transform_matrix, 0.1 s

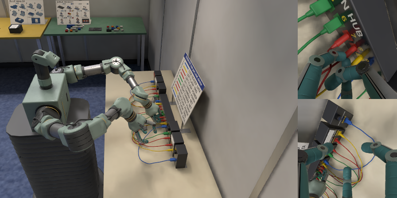R 547 -257 224, 57 -1 -82, -82 1 -57, 59, tips 0 -37 146, 32 19 146, -32 18 147. L 672 43 53, 56 0 -83, 83 0 56, 16, tips 0 -28 100, 8 -7 144, -7 -6 144. Base. Camera 397 -1130 1127, 13 79 -60, 99 -13 4
right matrix: -0.017 -0.820 0.573 0.547 -1.000 0.013 -0.010 -0.257 0.000 -0.573 -0.820 0.224; gripper: 0.059; thumb: 0.000 -0.037 0.146; index: 0.032 0.019 0.146; middle: -0.032 0.018 0.147
left matrix: 0.000 0.827 0.563 0.672 1.000 0.001 -0.001 0.043 -0.001 0.563 -0.827 0.053; gripper: 0.016; thumb: 0.000 -0.028 0.100; index: 0.008 -0.007 0.144; middle: -0.007 -0.006 0.144
base: 0.000 0.000 0.000

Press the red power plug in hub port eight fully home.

right matrix: -0.017 -0.821 0.571 0.549 -1.000 0.014 -0.009 -0.257 0.000 -0.571 -0.821 0.223
left matrix: 0.002 0.817 0.577 0.687 1.000 0.000 -0.002 0.044 -0.002 0.577 -0.817 0.056; gripper: 0.018; index: -0.010 0.004 0.132; middle: 0.010 0.005 0.132
